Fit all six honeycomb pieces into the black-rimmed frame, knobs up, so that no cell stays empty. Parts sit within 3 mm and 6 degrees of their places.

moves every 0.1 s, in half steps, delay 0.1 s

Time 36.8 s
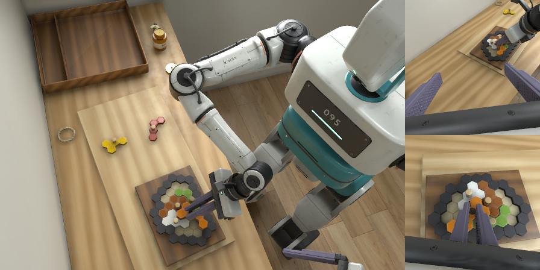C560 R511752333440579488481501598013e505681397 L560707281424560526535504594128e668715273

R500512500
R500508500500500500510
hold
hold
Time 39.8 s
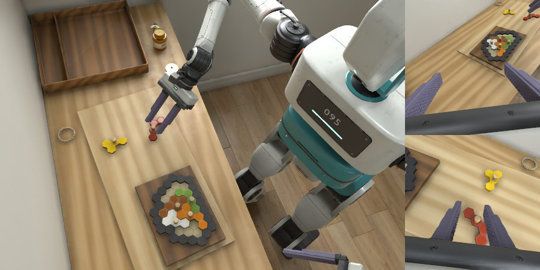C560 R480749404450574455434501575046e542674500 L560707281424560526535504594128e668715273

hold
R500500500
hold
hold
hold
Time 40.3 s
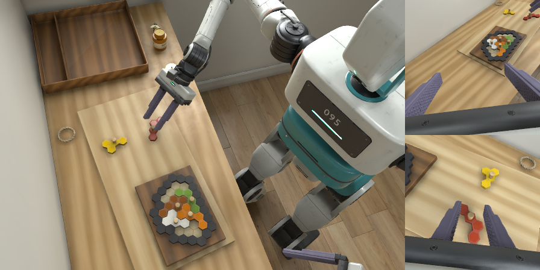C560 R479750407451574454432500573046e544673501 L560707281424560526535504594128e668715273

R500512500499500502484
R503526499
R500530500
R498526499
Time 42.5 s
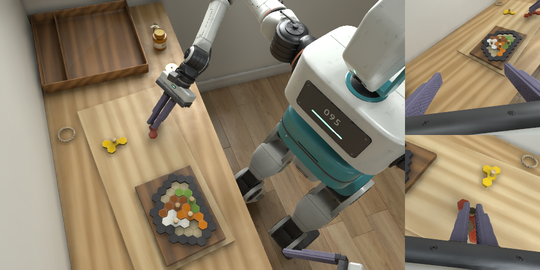C560 R479751407450573454432500574012e543673501 L560707281424560526535504594128e668715273

R491456435501516498500
R489476415500520500500
R490486404499524502500
R497488401499528502500
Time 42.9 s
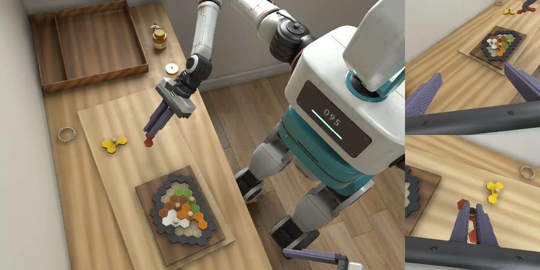C560 R477743392445574461442500582012e529673492 L560707281424560526535504594128e668715273

R508492401500530500500e384480353
R521496404500530500500e403486340
R534498409500530500500e428498332
R549504415500530500500e451506329
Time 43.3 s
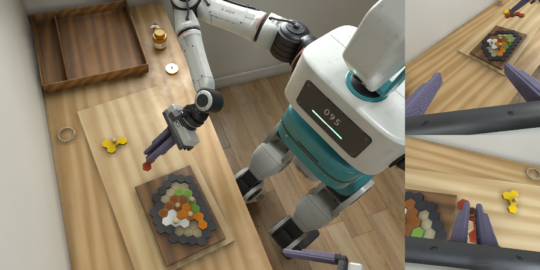C560 R480741370437574474462500593012e504670461 L560708281424560526535504594128e668715273

R557506424500528500500e473512342
R558506434500524500500e492518362
R549510450500520500500e502518393
R535512467498514499500
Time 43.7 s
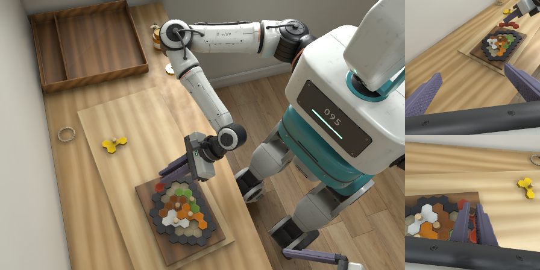C560 R492742355433574488481500598012e497672427 L560707281424560526535504594128e668715274

R518506485
hold
hold
hold
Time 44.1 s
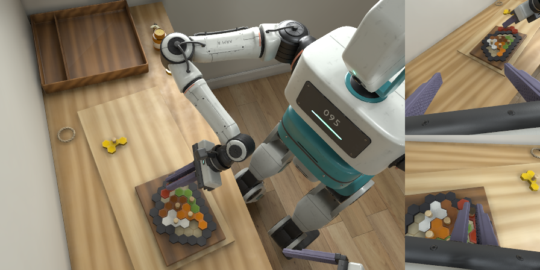C560 R496743352433574490486501599012e498674417 L560707281424560526535504594128e668715273

R498518499
R499536497500502500500
R501538498
R500532500
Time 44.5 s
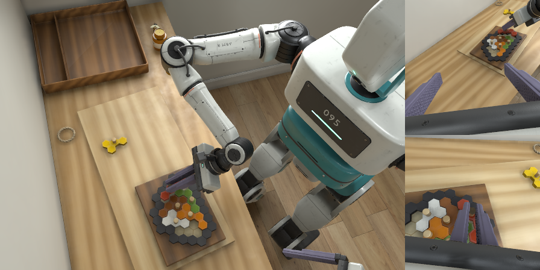C560 R495748351433574491487500599012e498677417 L560707281424560526535504594128e668715273

R500526500
R500520500
R500512500
R500506500500500500510
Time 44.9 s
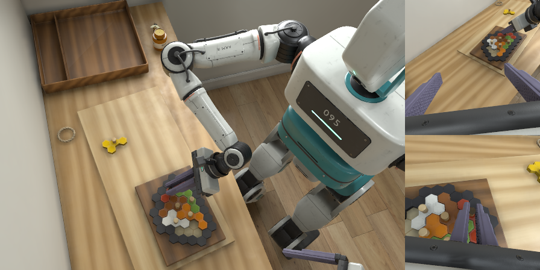C560 R496754352433574491487500599012e499680416 L560707281424560526535504594128e668715273

hold
hold
hold
hold
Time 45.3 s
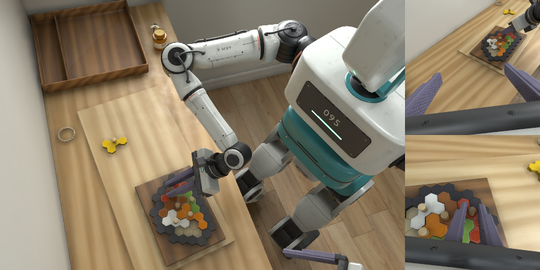C560 R496754351433574491487500599022e499681416 L560708281424560526535504594128e668715273

hold
R500476500
R496452502500502500523
R486448513500504500500
R473460526500510500500e495468525
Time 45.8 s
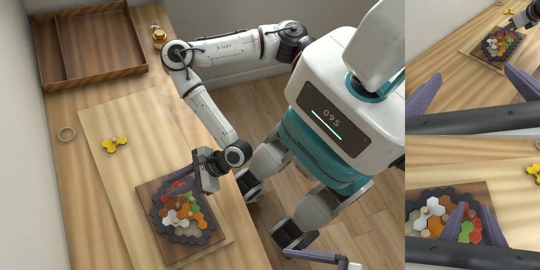C560 R495749352433574491487501599044e498678417 L560707281424560526535504594128e668715273

R454476545500518500500e494478543
R437488558501522498500e495490557
R426498568501526498500e497496561
R422500571501528498500e499494562
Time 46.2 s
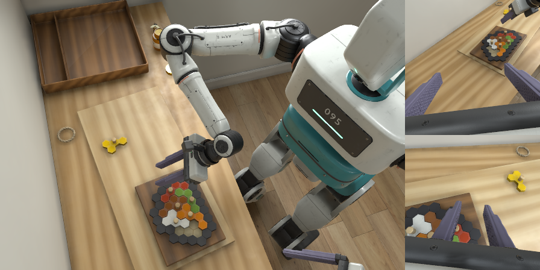C560 R486743361433574499499500600045e497674426 L560707281424560526535504594128e669715274

R424504572501528498500e502496557
R424506572500528500500e503494550
R424510572498528499500
R425514570499528497500
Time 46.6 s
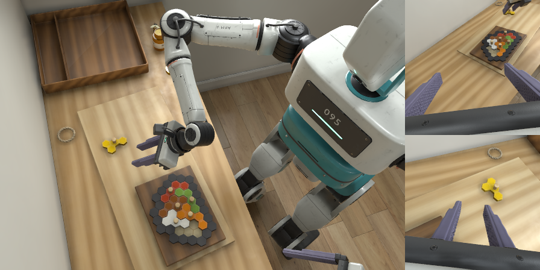C560 R469744376435575513520500598045e497672438 L560707281424560526535504594128e668715273

R429516568501526498500
R434518563500524500500
R449520549500518500500
R465518533500512500500
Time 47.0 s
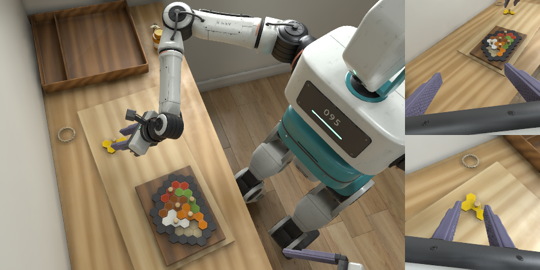C560 R453747391440576526539500592045e499674446 L560707281424560526535504594128e668715273

R482510515
R494502506
hold
hold
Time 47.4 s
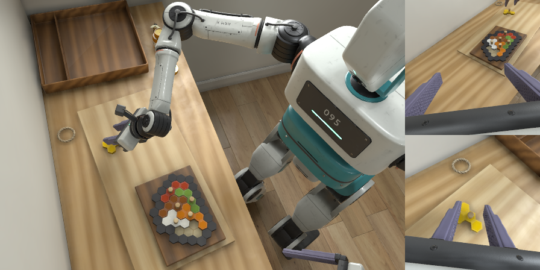C560 R448750396442576529544500590045e499675447 L560707281424560526535504594128e668715273

R501512498500500500484
R502526497
R501532498
R498526499e499506490
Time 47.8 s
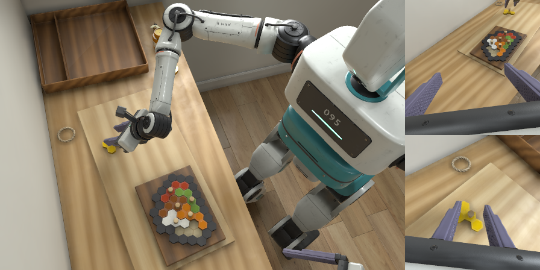C560 R448753396442576529544500590045e499676446 L560707281424560526535504594128e668715273

R500520500e499498495
R501512498e499500497
hold
R500500500
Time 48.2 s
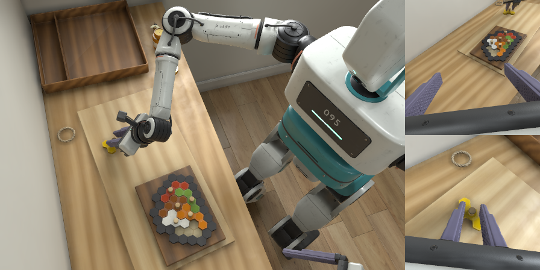C560 R448757395442576529544500590029e499677445 L560708281424560526535504594128e668715273

hold
R500500500499500502470
hold
hold
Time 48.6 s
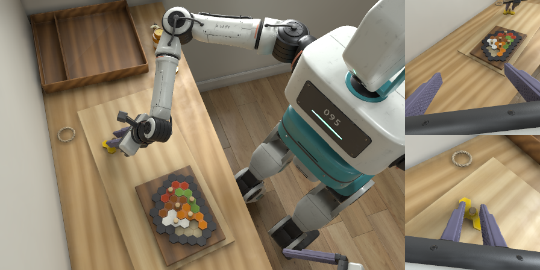C560 R448757395441576528544501590029e499677445 L560707281424560526535504594128e668715273

hold
hold
hold
hold
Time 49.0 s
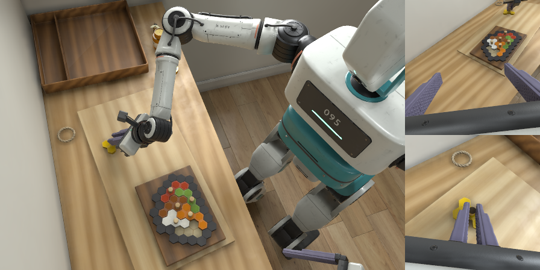C560 R448757395441576528544501590013e499677445 L560707281424560526535504594128e668715273

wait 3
R500480500
R500458500
R506444494501494498500
R510444487501488498500
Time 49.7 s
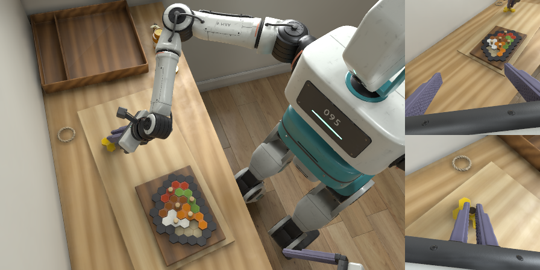C560 R448751395441576528544501590013e499676446 L560707281424560526535504594128e668715273

R515464478500478500500
R521486471500470500500
R524494466500466500500
R526494462500464500500
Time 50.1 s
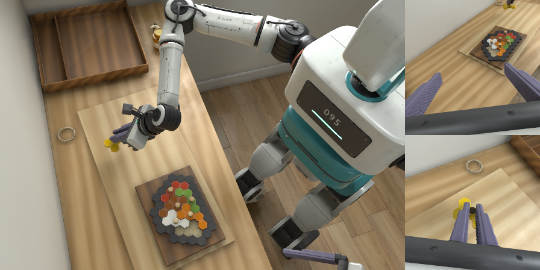C560 R452744390438576517526500596013e500672450 L560707281424560526535504594128e668715273

R528494463500462500500
R527496465500462500500e506490522
R528496463500462500500
R528496463500464500500
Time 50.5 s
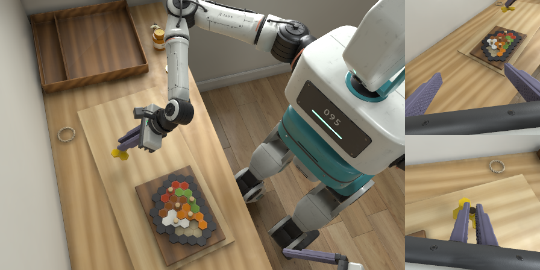C560 R458743382435576499498500600013e501671455 L560707281424560526535504594128e668715273

R528496463498464499500
R528496463498462499500
R528496463500462500500
R530496464500464500500
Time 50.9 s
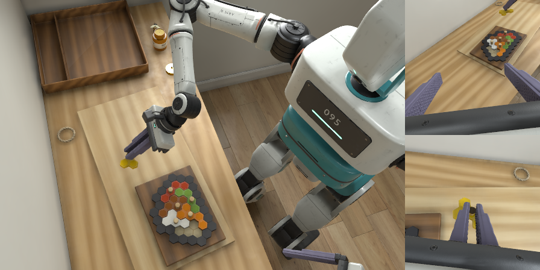C560 R465742374438576480470500595013e503671459 L560707281424560526535504594128e668715273

R530496464500464500500
R530498464500462500500
R528498463498462499500e505494515
R530498464498462499500e506490510 Le502498501
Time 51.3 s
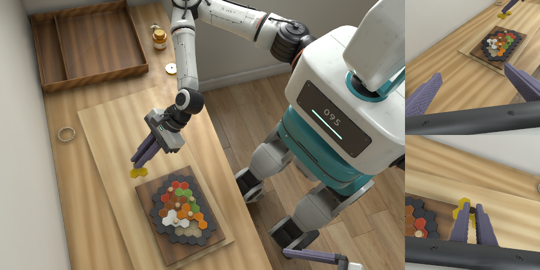C560 R471742366446576464444500583013e504671462 L560707281424560526535504594128e668715273

R529498466500462500500
R530498464500464500500
R530498464500464500500
R530498464500462500500
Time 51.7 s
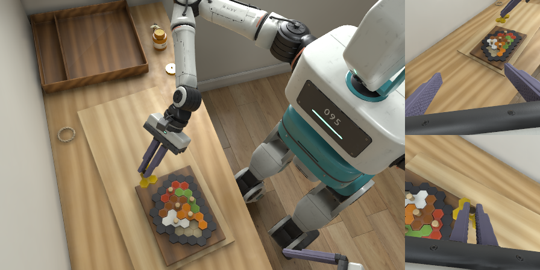C560 R478741358458576450423500564013e505669464 L560707281424560526535504594128e668715274

R530500464500462500500
R532500465498462499500
R531500467498464499500
R531500467500464500500e493484484
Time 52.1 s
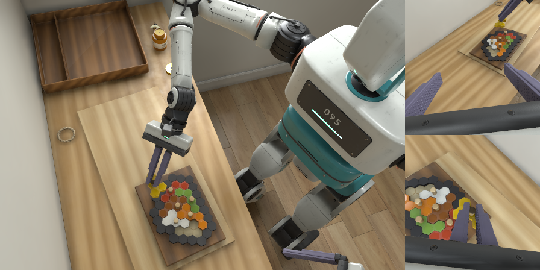C560 R485741350474576440408501540013e504668463 L560707281424560526535504594128e668715274

R530500464500462500500e489482471
R530500464500462500500
R531502467500462500500
R532502468500462500500
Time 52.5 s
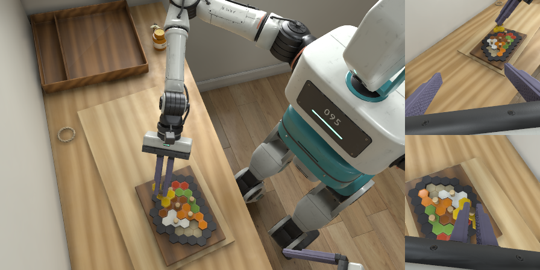C560 R491741343492576435401501513013e502665458 L560707281424560526535504594128e668715273

R533502466500462500500
R532502468500462500500
R532502468499462502500
R532502468499462502500
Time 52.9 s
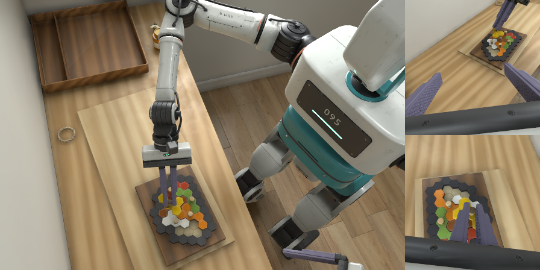C560 R498742335511576436401501484013e500667451 L560707281424560526535504594128e668715273

R532504468500462500500
R531504467500462500500
R531504467500464500500
R530504469499464502500
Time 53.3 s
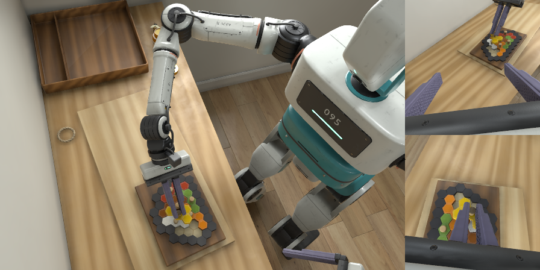C560 R505742328529576441410501457013e498672441 L560707281424560526535504594128e668715273

R529504470499464502500
R528504472500468500500
R520504477500476500500
R513504485500482500500
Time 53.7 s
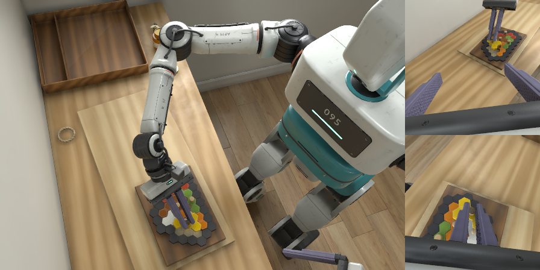C560 R511743322542576450424500435013e497676429 L560707281424560526535504594128e668715273

hold
hold
hold
R500500500
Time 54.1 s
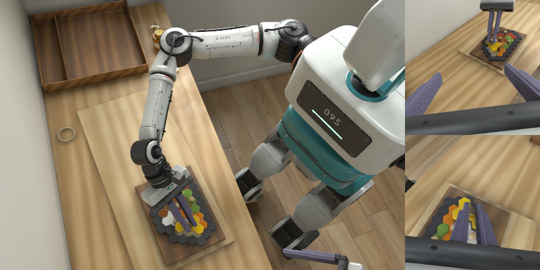C560 R513744320545576453427500431013e497677424 L560707281424560526535504594128e668715273

R500502500
R500516500
R498532499
R499536497
R501532498
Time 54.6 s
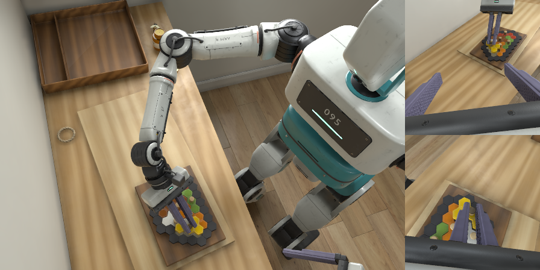C560 R513747320545576453427501431013e498679424 L560707281424560526535504594128e668715273

R500526500
R497520501e500502496
R499514502
R500506500500498500510
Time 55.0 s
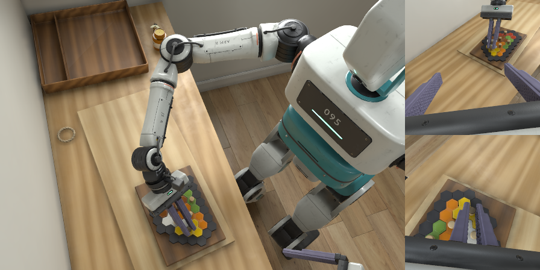C560 R512753320545576453427501431013e498681423 L560707281424560526535504594128e668715273

hold
hold
hold
hold
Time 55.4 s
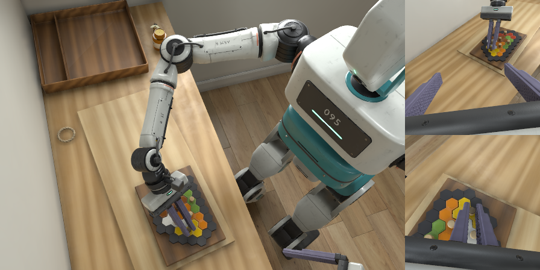C560 R512754320546576453428500431019e498682422 L560707281424560526535504594128e668715273

hold
hold
hold
R500476500
R499452502500502500540
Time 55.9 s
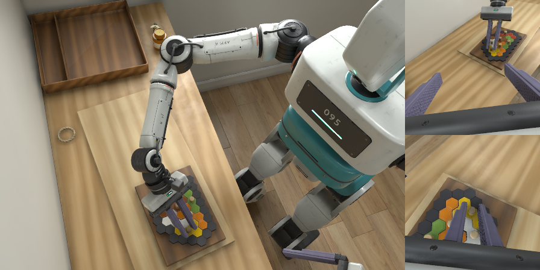C560 R513754320546576453428501431023e498682422 L560707281424560526535504594128e668715273

R496436511500506500540
R490430526500512500540
R482428543500522500540
R477434556500528500540
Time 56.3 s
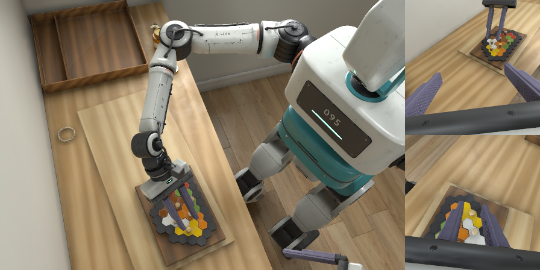C560 R511739324542576450423500436046e497675428 L560707281424560526535504594128e668715273

R476442562500530500540
R477450560500530500535
R481470549500524500500
R486488533500516500500
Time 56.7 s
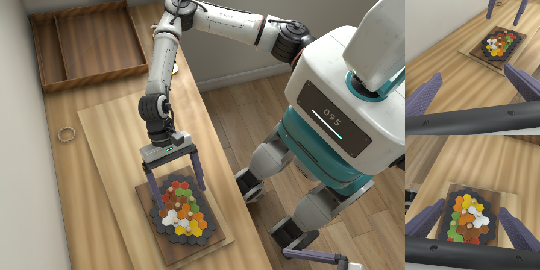C560 R506727337529576441411499455110e499667448 L560707281424560526535504594128e668715273

R494498515
R498500503
Re499494497
hold
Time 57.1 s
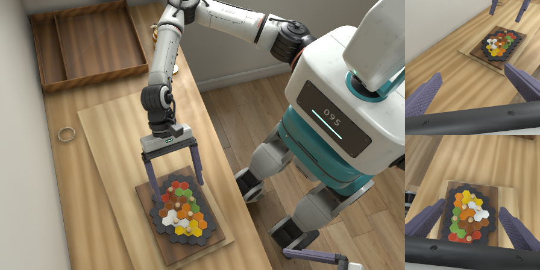C560 R504727340526576440408499460110e501666454 L560707281424560526535504594128e668715273

hold
hold
hold
hold
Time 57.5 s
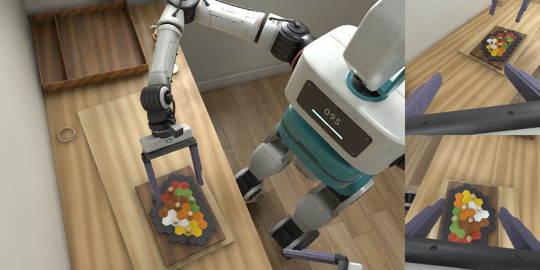C560 R504727340526576440409500460110e501666454 L560707281424560526535504594128e669715274

hold
hold
hold
hold
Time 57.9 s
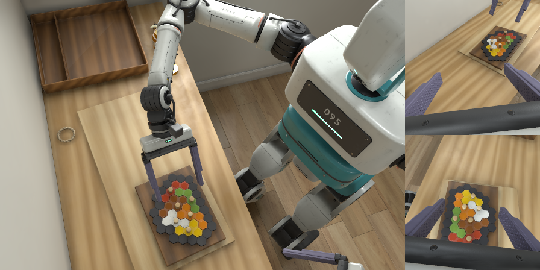C560 R504727340526576440409500459110e501666454 L560707281424560526535504594128e669715274

done
